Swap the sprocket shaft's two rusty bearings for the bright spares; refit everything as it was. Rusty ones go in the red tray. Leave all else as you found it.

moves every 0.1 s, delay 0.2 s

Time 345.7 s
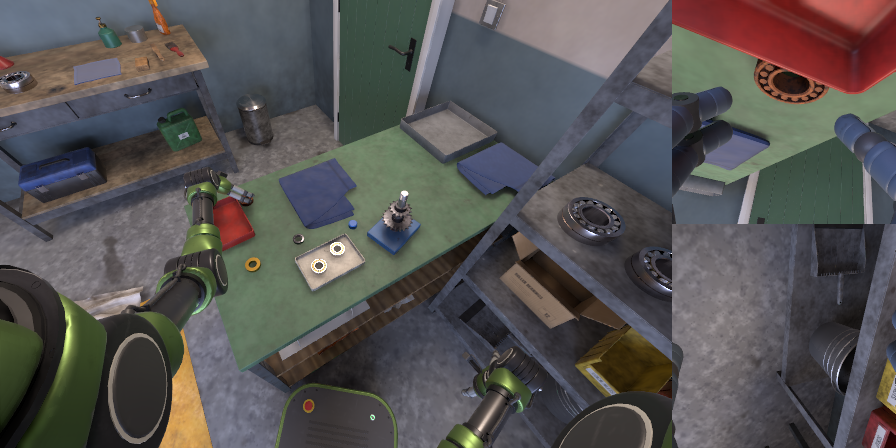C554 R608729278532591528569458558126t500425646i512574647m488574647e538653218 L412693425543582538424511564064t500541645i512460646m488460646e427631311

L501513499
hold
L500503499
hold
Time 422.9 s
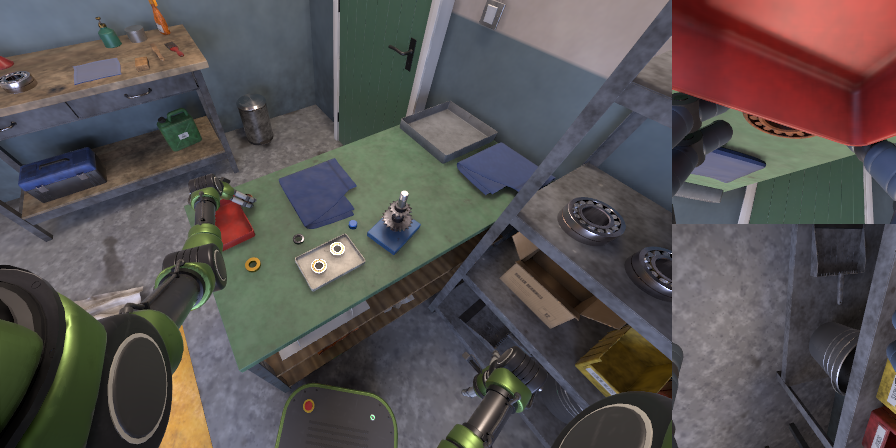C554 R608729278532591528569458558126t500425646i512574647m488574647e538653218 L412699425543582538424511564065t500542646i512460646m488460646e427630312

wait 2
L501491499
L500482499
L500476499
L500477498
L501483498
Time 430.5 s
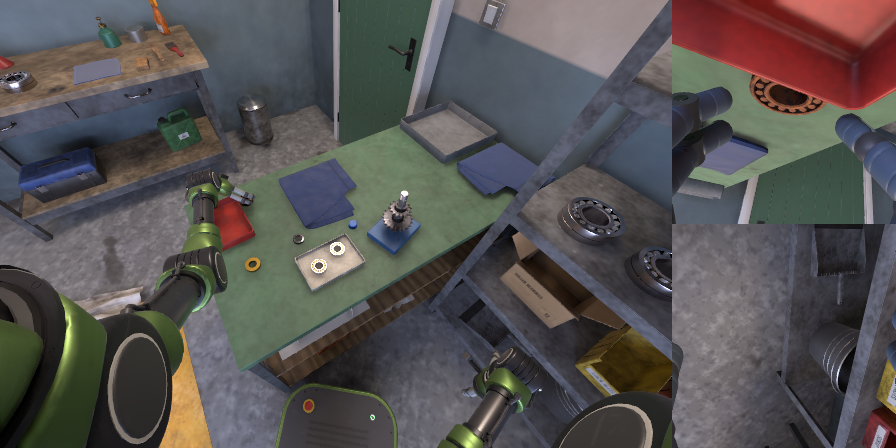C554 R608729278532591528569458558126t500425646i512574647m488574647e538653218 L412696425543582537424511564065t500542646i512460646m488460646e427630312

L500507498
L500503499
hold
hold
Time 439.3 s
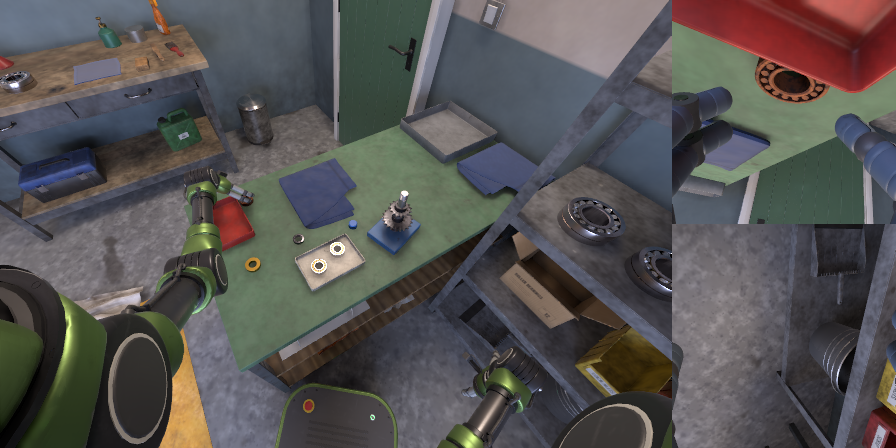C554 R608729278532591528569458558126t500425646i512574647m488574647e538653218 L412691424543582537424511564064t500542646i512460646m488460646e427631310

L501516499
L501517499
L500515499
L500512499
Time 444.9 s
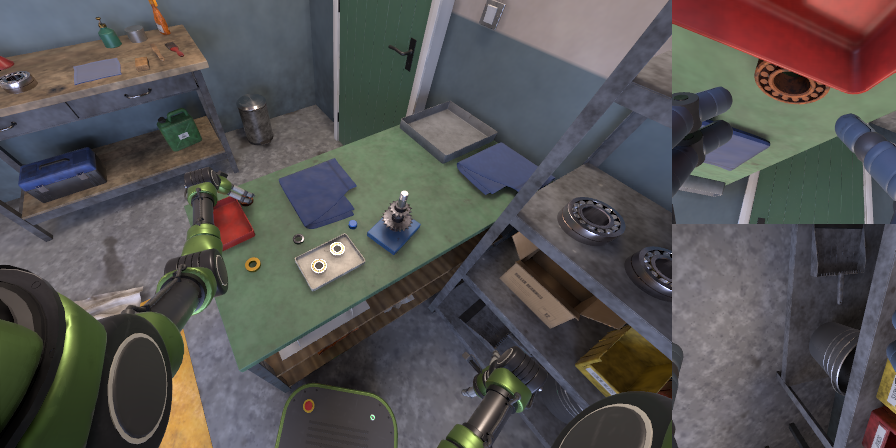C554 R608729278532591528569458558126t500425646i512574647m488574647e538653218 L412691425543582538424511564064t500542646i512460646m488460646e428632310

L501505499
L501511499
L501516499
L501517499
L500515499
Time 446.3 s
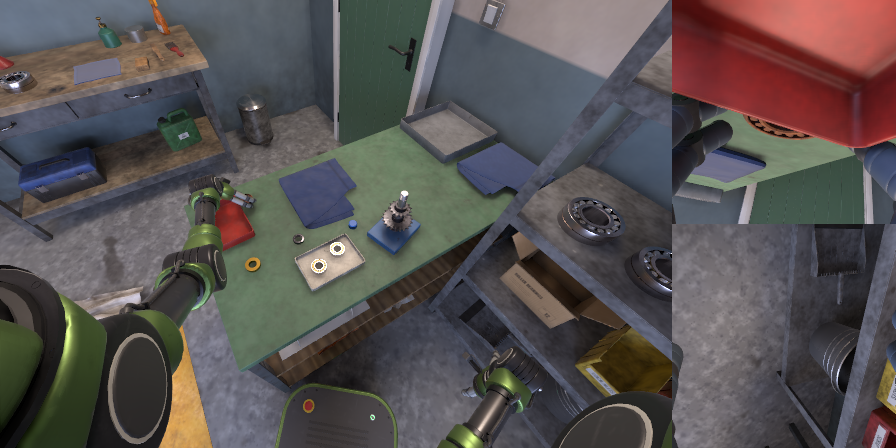C554 R608729278532591528569458558126t500425646i512574647m488574647e538653218 L412698425543582538424511564064t500542646i512460646m488460646e427630311

L501483498
L500490499
hold
hold
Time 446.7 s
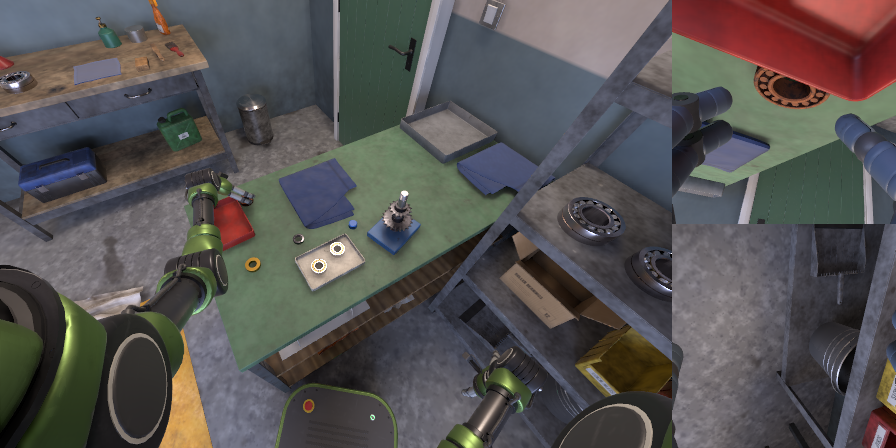C554 R608729278532591528569458558126t500425646i512574647m488574647e538653218 L412691424543582538424510564064t500542646i512460646m488460646e428632310

hold
hold
L500505499
L500511499
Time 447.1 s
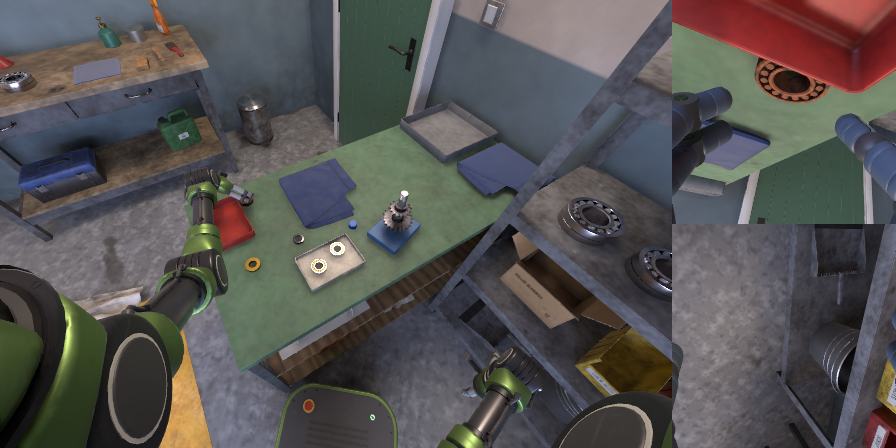C554 R608729278532591528569458558126t500425646i512574647m488574647e538653218 L412691424543582538424511564064t500542646i512460646m488460646e428632310

L500516499
L500516499
L500515499
L500512498
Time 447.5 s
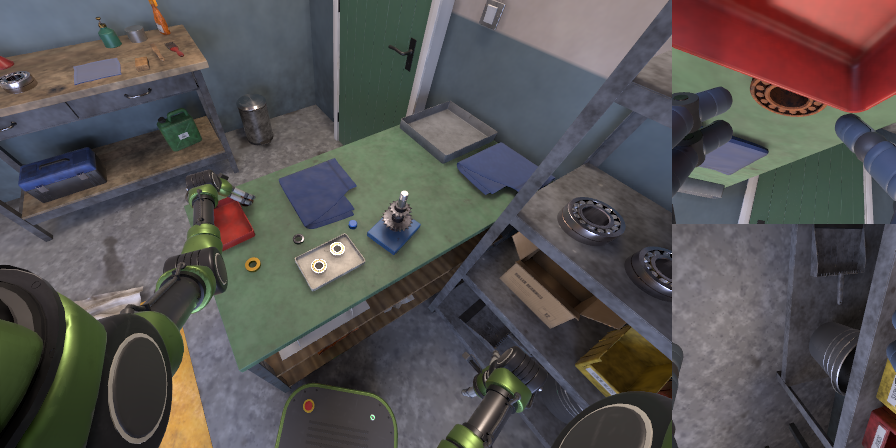C554 R608729278532591528569458558126t500425646i512574647m488574647e538653218 L412696425543582538424511564064t500542646i512460646m488460646e427630311

hold
L501503498
L501500499
hold
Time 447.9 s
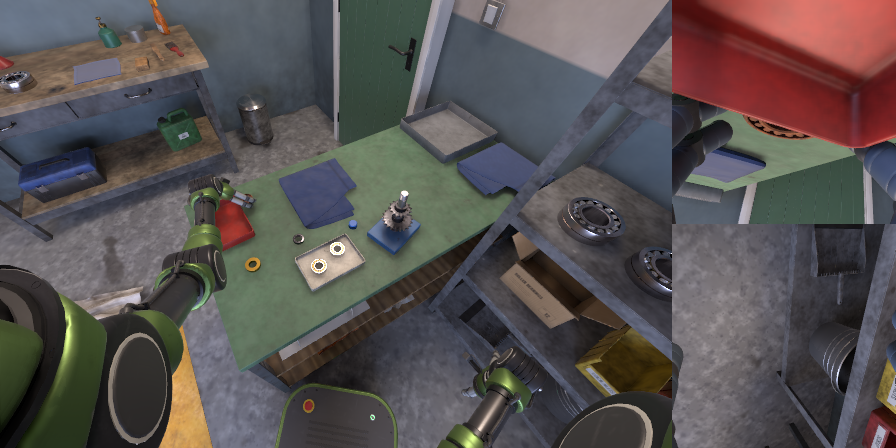C554 R608729278532591528569458558126t500425646i512574647m488574647e538653218 L412699424543582538424511564064t500542646i512460646m488460646e427630312

hold
L501491499
L500483499
L500477499
L500477499
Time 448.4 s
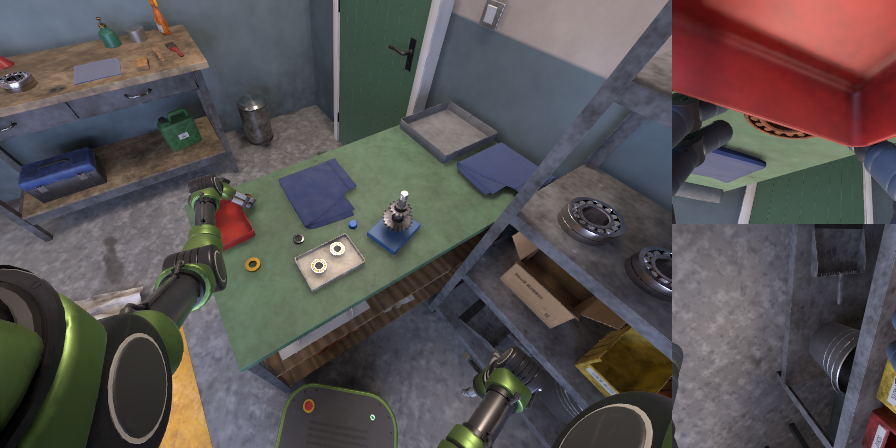C554 R608729278532591528569458558126t500425646i512574647m488574647e538653217 L412696424543582538424510564065t500542646i512460646m488460646e427630311

L501483499
L501489499
hold
hold
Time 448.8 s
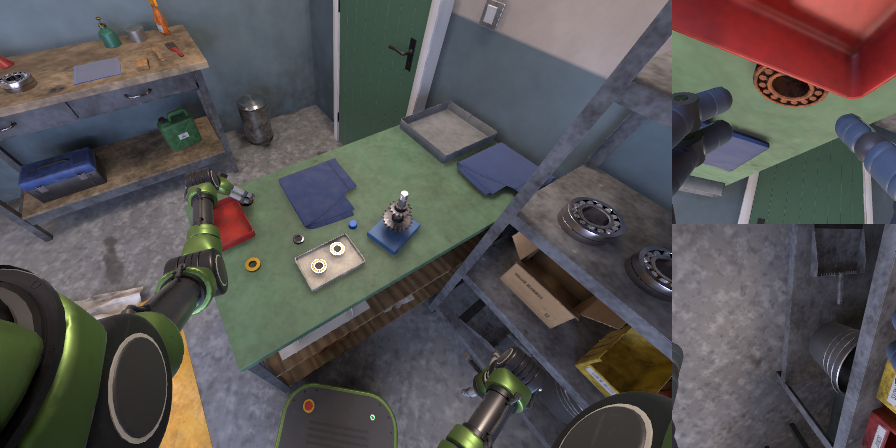C554 R608729278532591528569458558126t500425646i512574647m488574647e538653218 L412691425543582538424510564065t500542646i512460646m488460646e428632310

L500499499
hold
L500502499
L501508499
L501514499
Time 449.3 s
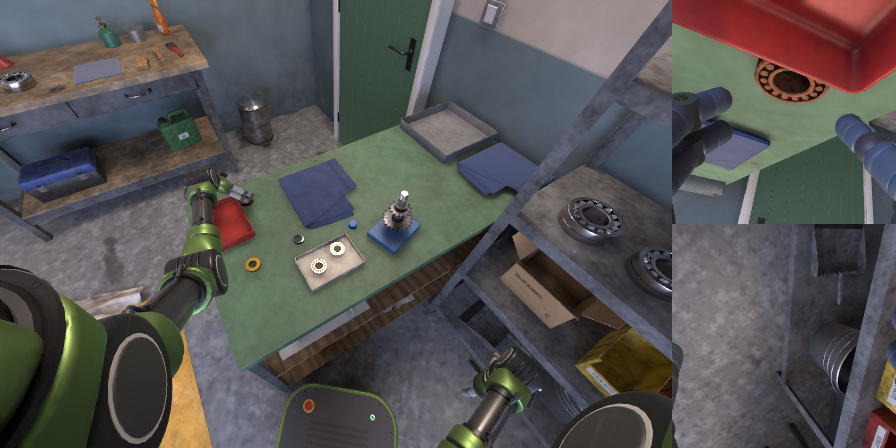C554 R608729278532591528569458558126t500425646i512574647m488574647e538653218 L412692424543582538424511564065t500542646i512460646m488460646e427631310

L501516499
L501516499
L500513499
L500509499
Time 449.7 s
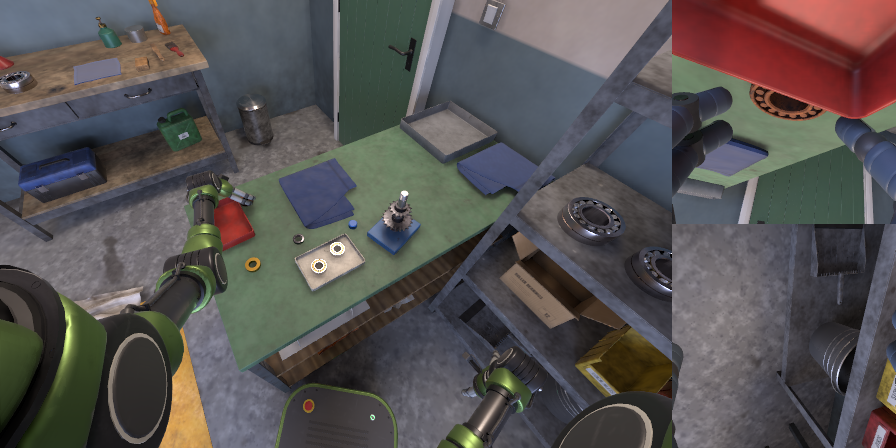C554 R608729278532591528569458558126t500425646i512574647m488574647e538653218 L412697424543582538424511564065t500542646i512460646m488460646e427630311

L500505499
hold
hold
L501500498499500500500
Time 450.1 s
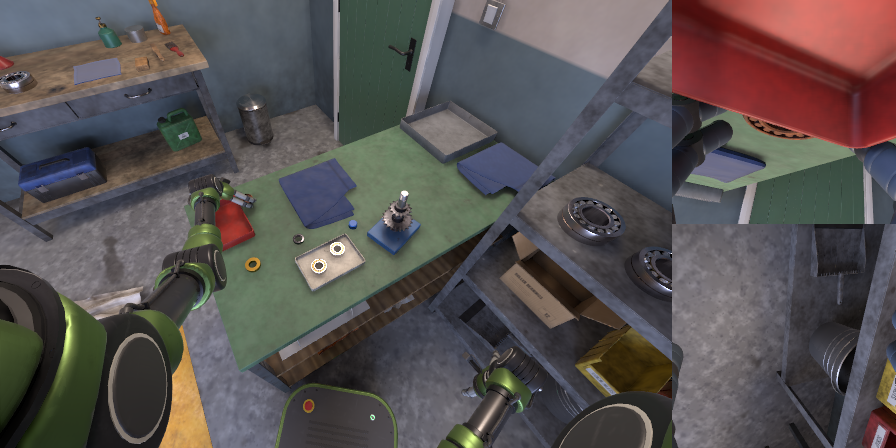C554 R608729278532591528569458558126t500425646i512574647m488574647e538653218 L412699425543582538424511564064t500542645i512460646m488460646e427630312

hold
hold
L500491499
L500483499
L500476499
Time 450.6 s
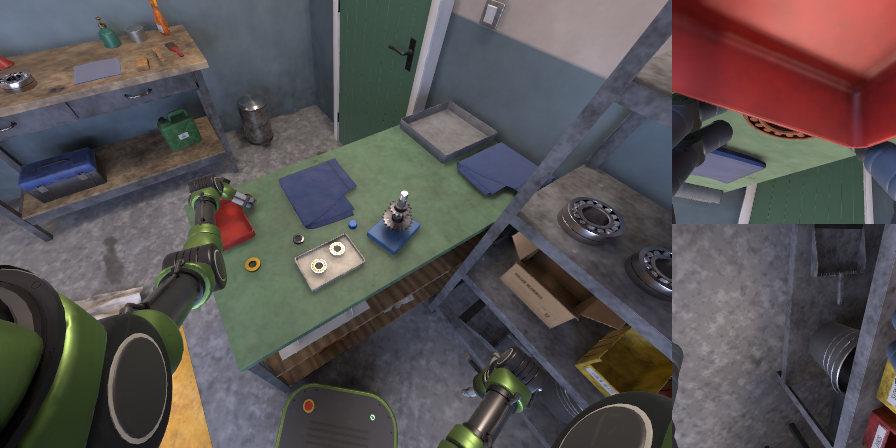C554 R608729278532591528569458558126t500425646i512574647m488574647e538653218 L412699424543582537424511564065t500542645i512460646m488460646e427630312

L501477499
L501483499
L501490499
hold
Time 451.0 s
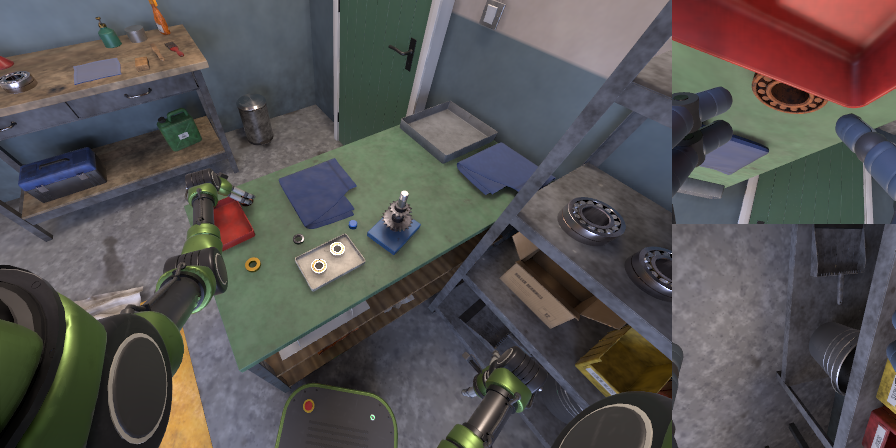C554 R608729278532591528569458558126t500425646i512574647m488574647e538653218 L412692424543582537424511564065t500542645i512460646m488460646e427631311

hold
hold
L500505499
L500511499
L500516500
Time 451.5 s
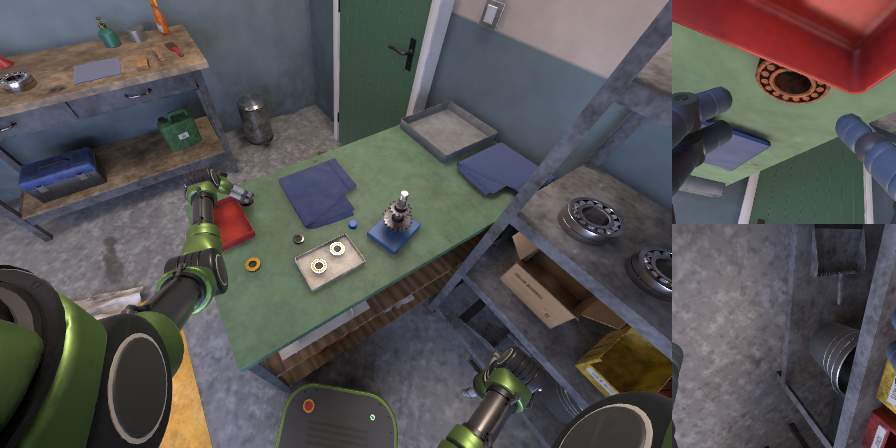C554 R608729278532591528569458558126t500425646i512574647m488574647e538653218 L412691424543582537424511564065t500542645i512460646m488460646e427631311

L501516499
L501514499501499500500
L501511499
L501507499
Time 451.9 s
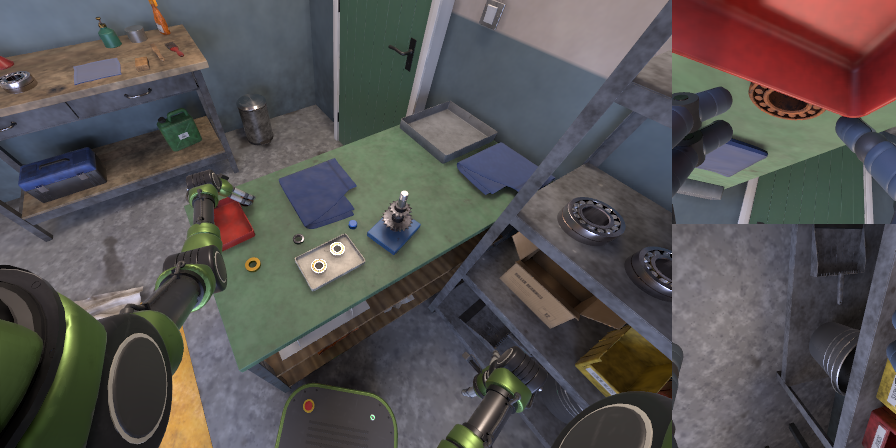C554 R608729278532591528569458558126t500425646i512574647m488574647e538653217 L412697425543582537424511564065t500542645i512460646m488460646e427630312

L500503499500500500500
hold
hold
hold
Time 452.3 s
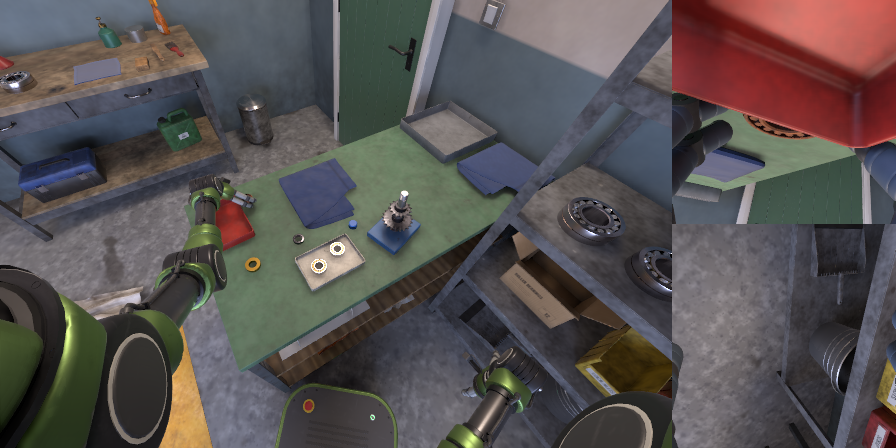C554 R608729278532591528569458558126t500425646i512574647m488574647e538653218 L412699425543582538424511564065t500542645i512460646m488460646e427629312

L501491499
L501483499
L501477499
L501477498
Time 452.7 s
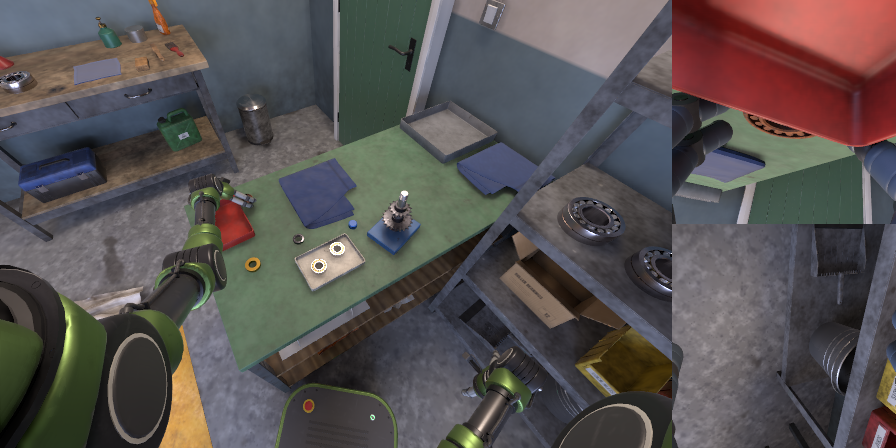C554 R608729278532591528569458558126t500425646i512574647m488574647e538653217 L412696425543582538424511564065t500542646i512460646m488460646e427630312

L500483498
L500490499
hold
hold
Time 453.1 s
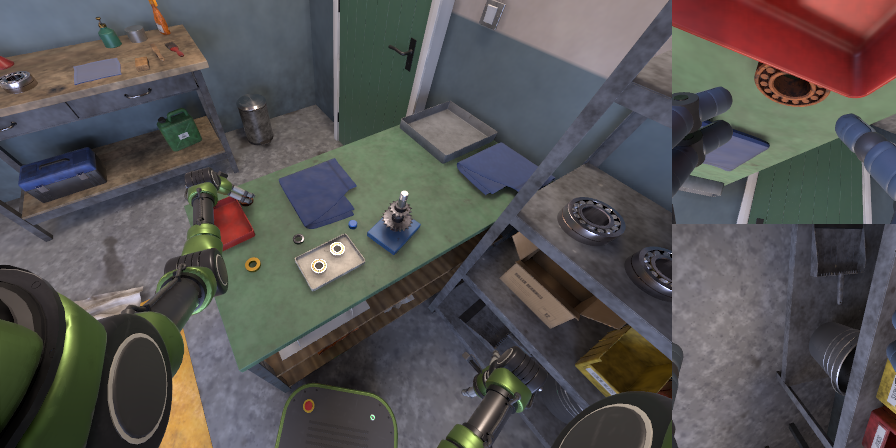C554 R608729278532591528569458558126t500425646i512574647m488574647e538653218 L412691425543582538424511564065t500542646i512460646m488460646e428631310

hold
L500505499
L500511499
L500515499
L501516499
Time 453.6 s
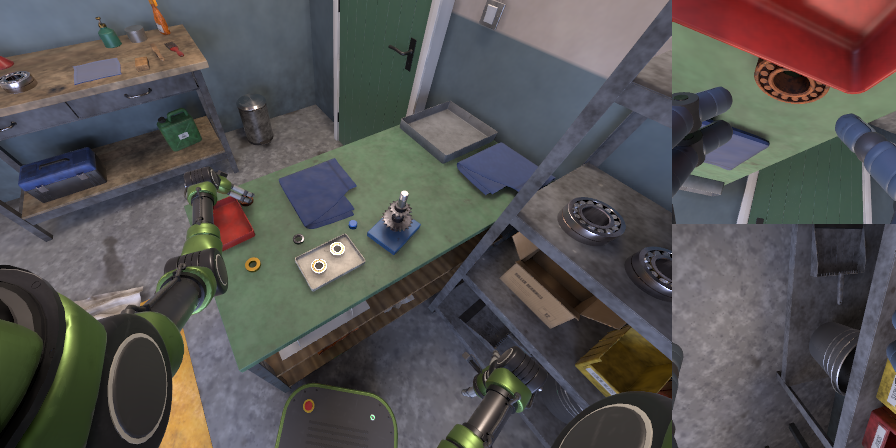C554 R608729278532591528569458558126t500425646i512574647m488574647e538653218 L412692425543582538424511564065t500542646i512460646m488460646e427631311

L501514499
L501512499
hold
hold
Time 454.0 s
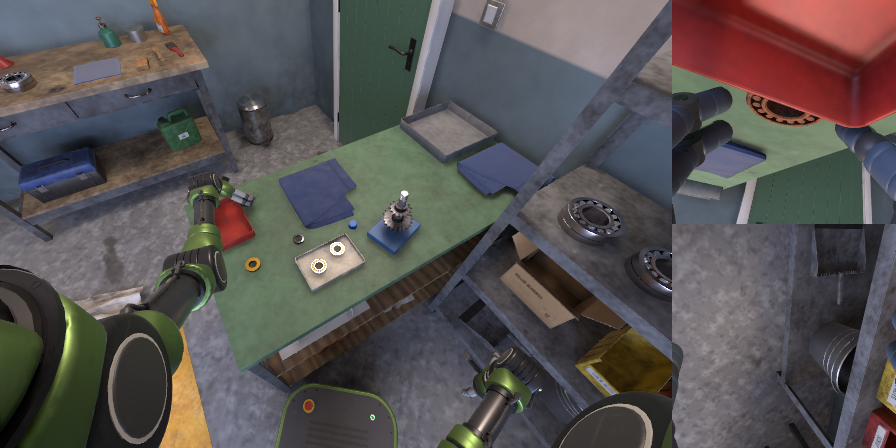C554 R608729278532591528569458558126t500425646i512574647m488574647e538653218 L412698425543582538424511564065t500542646i512460646m488460646e427630312

hold
hold
L500491499
L500483499
L500477499
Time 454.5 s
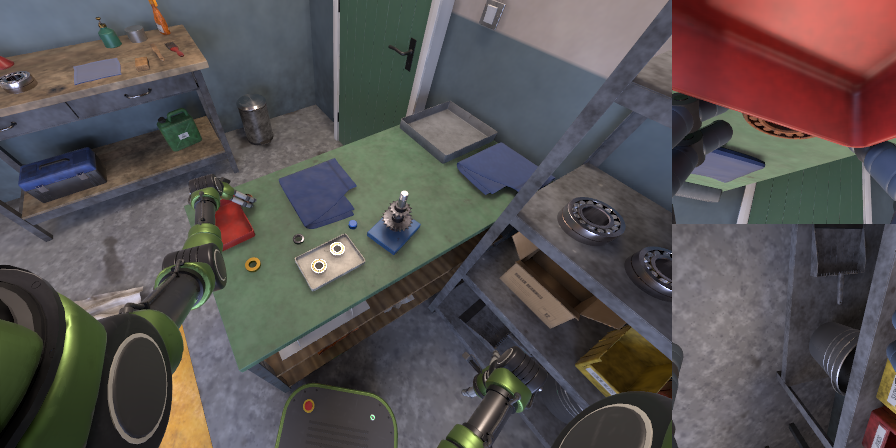C554 R608729278532591528569458558126t500425646i512574647m488574647e538653218 L412698425543582538424511564065t500542646i512460646m488460646e427630312

L501477498
L501484498
hold
L500496499
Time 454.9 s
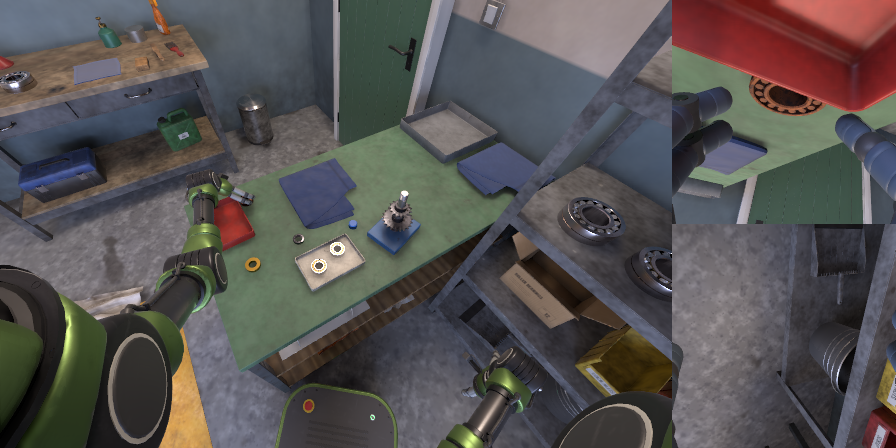C554 R608729278532591528569458558126t500425646i512574647m488574647e538653218 L412692425543582538424511563065t500542646i512460646m488460646e428631311

hold
hold
hold
L501505499
L501511499
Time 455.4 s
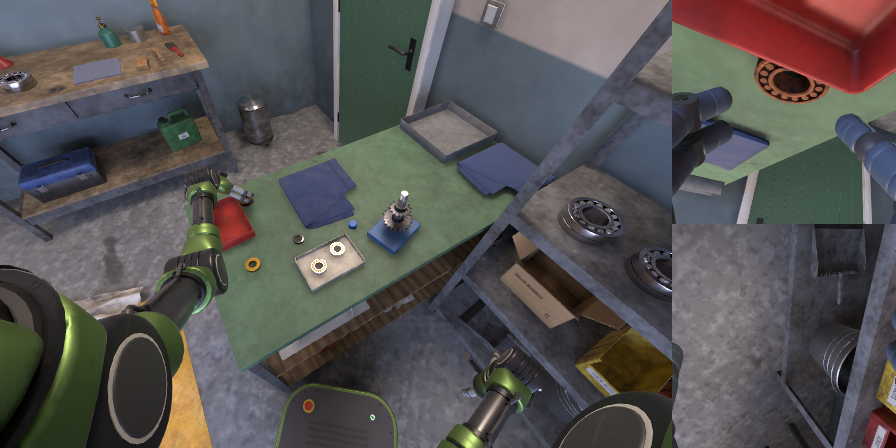C554 R608729278532591528569458558126t500425646i512574647m488574647e538653218 L412691424543582538424511564065t500542646i512460646m488460646e427631310

L501516499
L500516499
L500514499
L500511498
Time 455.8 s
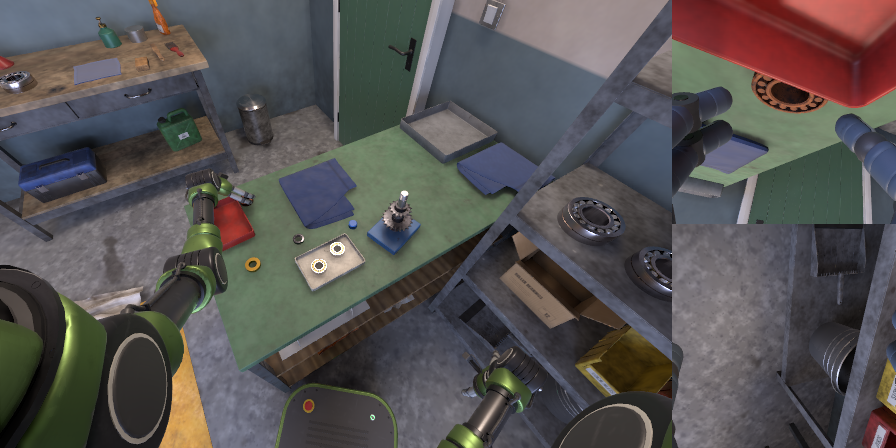C554 R608729278532591528569458558126t500425646i512574647m488574647e538653218 L412695425543582538424511564065t500542646i512460646m488460646e427630312

L500507498
hold
hold
hold
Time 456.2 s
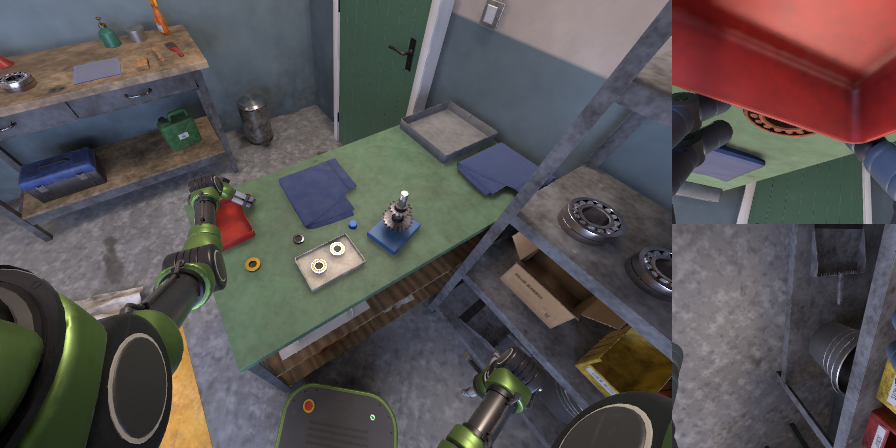C554 R608729278532591528569458558126t500425646i512574647m488574647e538653218 L412699424543582538424511564064t500542646i512460646m488460646e427630312

L501491499
L501483499
L501477499
L501477499
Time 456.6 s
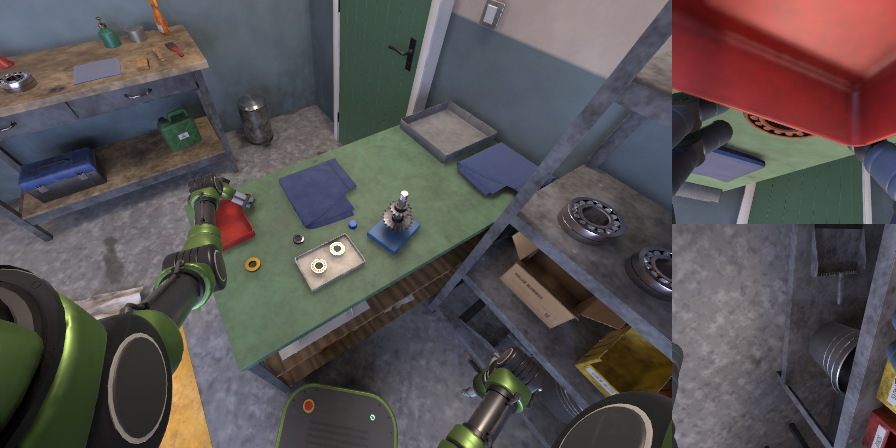C554 R608729278532591528569458558126t500425646i512574647m488574647e538653217 L412697424543582538424511564064t500542646i512460646m488460646e427630312

L501483499
hold
hold
hold
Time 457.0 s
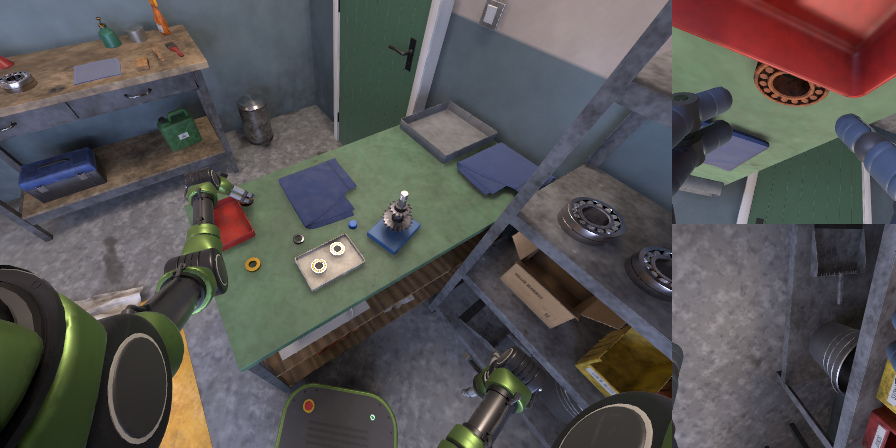C554 R608729278532591528569458558126t500425646i512574647m488574647e538653218 L412691425543582538424511564064t500542646i512460646m488460646e428631311

hold
L500505499501501500500
L500511499
L500516499
L500516499
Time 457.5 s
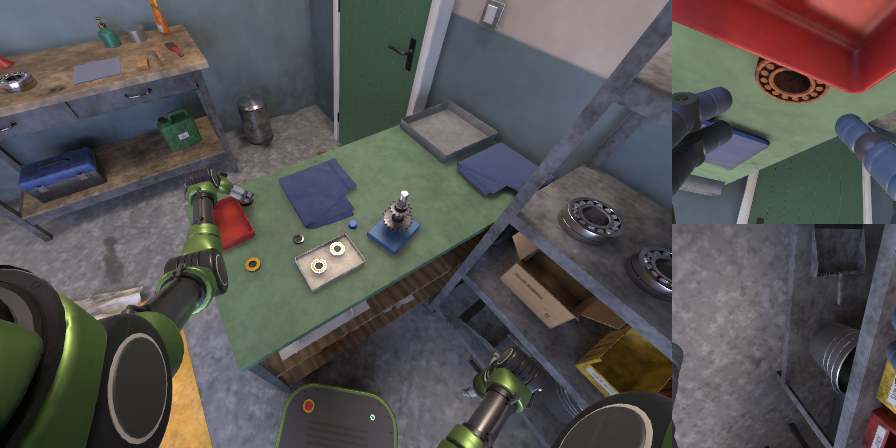C554 R608729278532591528569458558126t500425646i512574647m488574647e538653218 L412693425544582538424511564064t500542646i512460646m488460646e427631311

L500514498
L500511498
L501507498
L501503499
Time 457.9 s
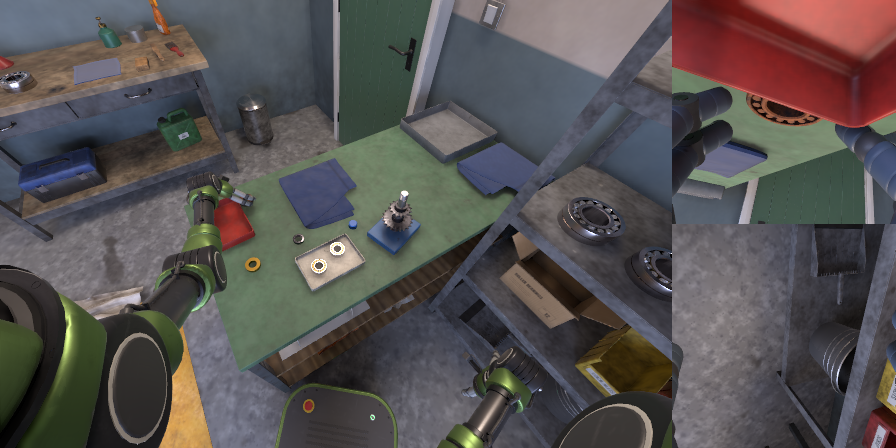C554 R608729278532591528569458558126t500425646i512574647m488574647e538653217 L412698424544582538424511564064t500542646i512460646m488460646e427630312

hold
hold
hold
hold
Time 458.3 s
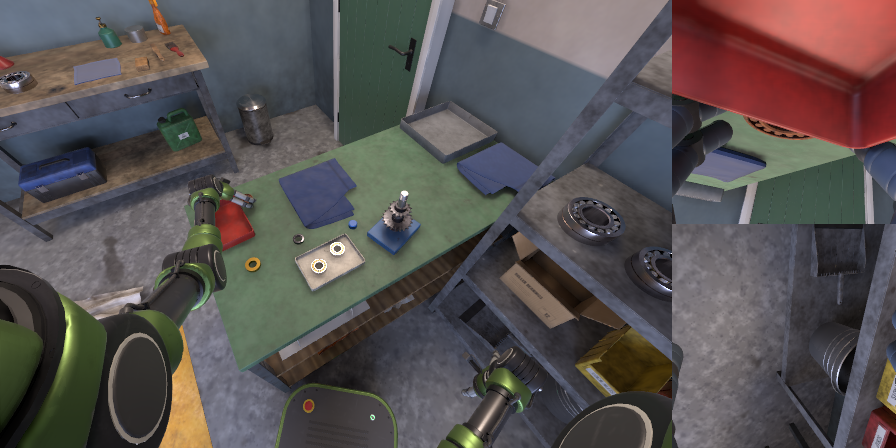C554 R608729278532591528569458558126t500425646i512574647m488574647e538653218 L412699425544582538424511564064t500542646i512460646m488460646e427630312

L500491499
L500483499
L500477499
L501477498
L501483498
L501490499
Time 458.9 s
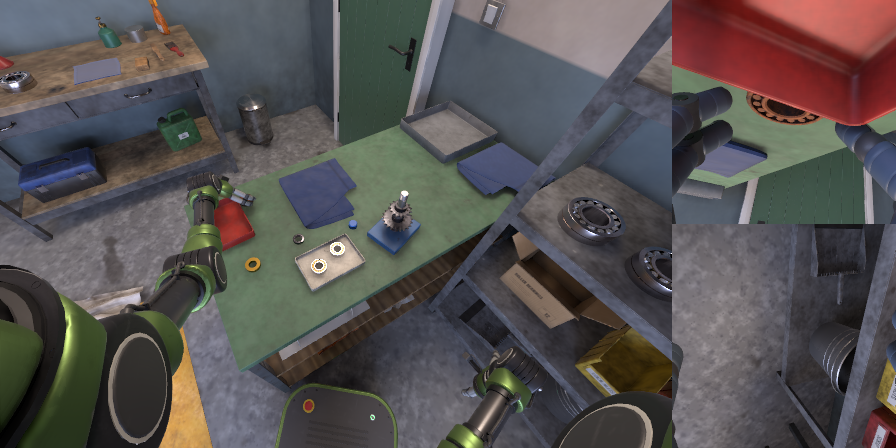C554 R608729278532591528569458558126t500425646i512574647m488574647e538653218 L412693424543582538424511564064t500542646i512460646m488460646e427631311

hold
hold
hold
L500505499
